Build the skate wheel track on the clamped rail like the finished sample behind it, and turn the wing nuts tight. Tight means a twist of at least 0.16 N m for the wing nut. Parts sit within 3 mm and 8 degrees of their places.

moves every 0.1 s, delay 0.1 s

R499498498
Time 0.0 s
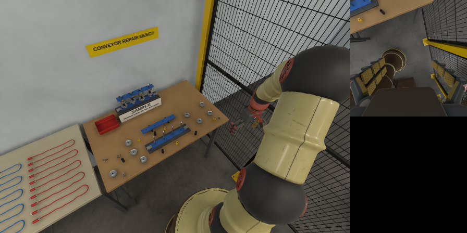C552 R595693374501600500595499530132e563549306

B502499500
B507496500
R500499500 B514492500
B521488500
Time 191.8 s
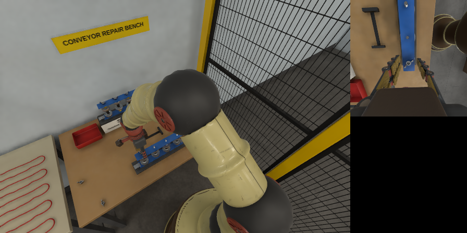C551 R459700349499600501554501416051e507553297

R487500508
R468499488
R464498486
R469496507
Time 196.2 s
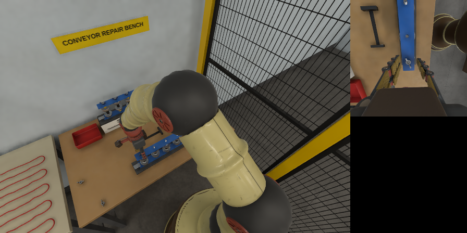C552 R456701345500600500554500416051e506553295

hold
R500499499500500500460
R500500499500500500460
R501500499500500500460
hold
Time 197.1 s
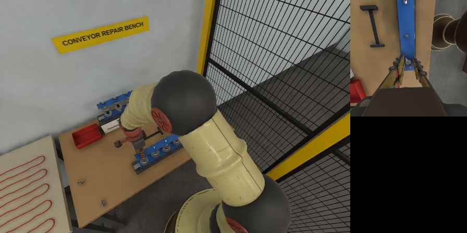C552 R455701345500600500554500416018e505554295

R503498499500514500500
R503498498500528500500
R502498499500534500500
R502498499500533500500
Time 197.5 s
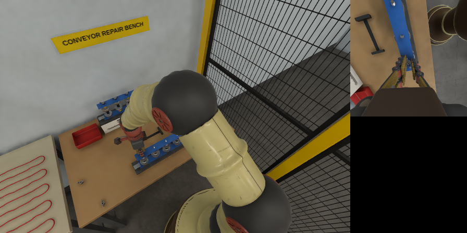C552 R455701345500600500525500403014e506554295

R503498499500521500500
R503498498500509500500
hold
hold
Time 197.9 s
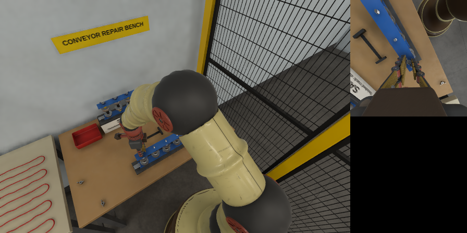C552 R455701345499600500508500400017e506554295

R503498497500502500527
hold
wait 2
R502499498
hold
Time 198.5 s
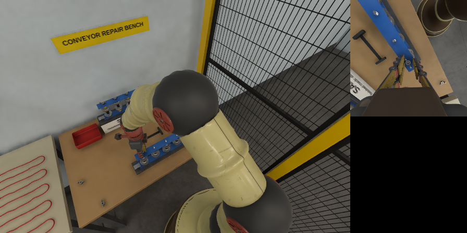C552 R456701345499600500506500400033e506553295

hold
hold
R501498500500497500500
R502497499500477500500
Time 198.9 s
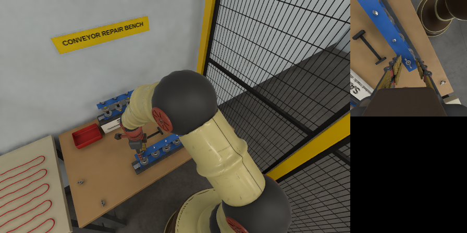C552 R455701345500600500508500400044e506554295

R502496499501456500500
R501496499501446500500
R501497499500444500500
R501497499500444500500
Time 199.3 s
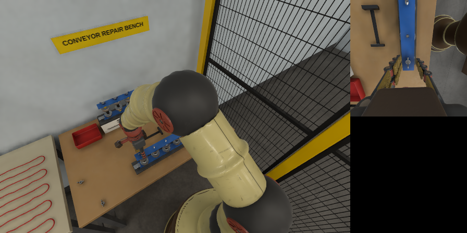C552 R455700345500600501565501424044e506553295

R501497500500444500500
R502496500500444500500
R502496499500444500500
R501497499500444500500
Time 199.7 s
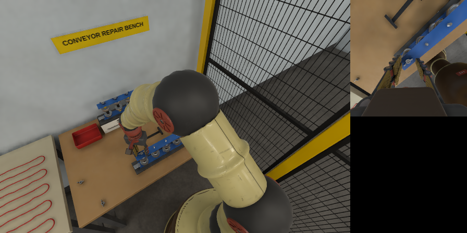C552 R456700345500600501600500507044e506553294

R501495499500447500500
R499486499499463500500
R494478497500479500500
R479481492500485500500
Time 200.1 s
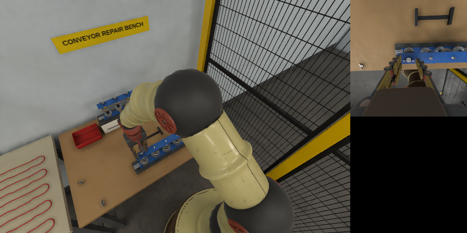C552 R455696345500600500582500558044e507552293

R465491487500484500500
R457498485500483500500
R455501485500483501500
R457503485499483501500
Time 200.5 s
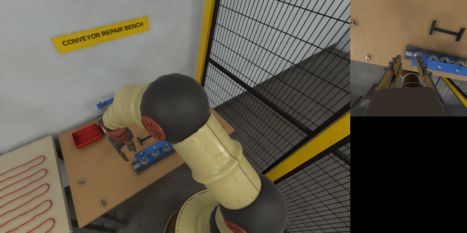C552 R437693339500600501563499578044e499553291

R459505485499483501500
R459509485500483501500
R459512485500484501500
R459513485500484501500
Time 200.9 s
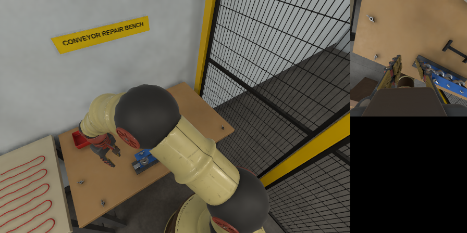C552 R419697333501600500541499591044e487560291

R459513485500483501500
R459513485500483501500
R460513486500483502500
R460513486500483502500
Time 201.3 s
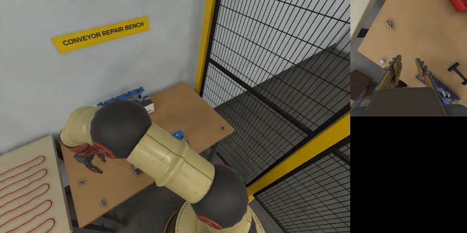C552 R401704327501600500517500599044e475569291

R459513486500483501500
R459513486500483501500
R459514486500483501500
R461515486500483502500
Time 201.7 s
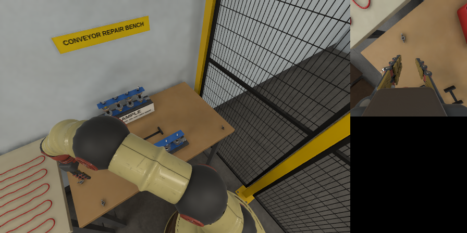C552 R383710321501600500491500600044e463580289

R466518487500485502500
R477520491500490501500
R490519496500495501500
R498511499
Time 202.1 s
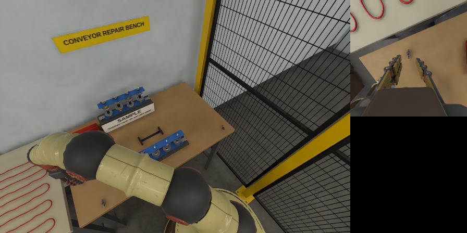C552 R372719317501600500475500597044e455590289

hold
R501497499500500501500
R501498499
R500500499500500500487
